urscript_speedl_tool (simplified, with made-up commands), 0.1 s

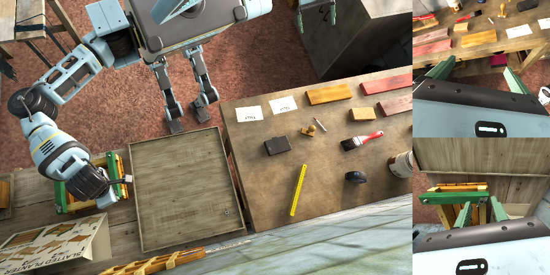R -286 831 95, -1 100 1, 46 2 -89, 43. L 484 781 765, 26 58 -78, -92 39 -2, 110. Base. Camera 964, 3 94 33, 100 -3 0

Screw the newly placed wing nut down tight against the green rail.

right: speedl(in_tool([-0.002, -0.004, -0.003, 0.02, 0.03, -1.93]), a=5)
right: rq_move(155)
left: speedl(in_tool([0.000, 0.000, 0.000, 0.00, 0.00, 0.00]), a=5)
left: rq_move(0)
set_base([0.000, 0.000, 0.00])
